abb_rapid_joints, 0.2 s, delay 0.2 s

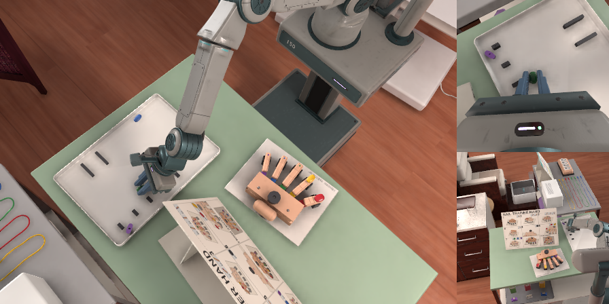R joints 17 65 33 74 96 -36 81, 804 -34 870, 53 -23 -82, -39 -92 1, 17. Torso joints 561. Base. Camera 929 329 1904, -33 -24 -91, -71 70 7
MoveAbsJ [16.7,64.9,32.8,73.6,96.0,-36.5,81.0], vmax, fine, tool0;
g_MoveTo 16.7;
Set_torso [560.6];
Set_base [0.0,0.0,0.0];

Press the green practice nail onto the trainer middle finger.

MoveAbsJ [18.1,60.0,34.8,77.5,98.4,-37.7,78.8], vmax, fine, tool0;
g_MoveTo 8.8;
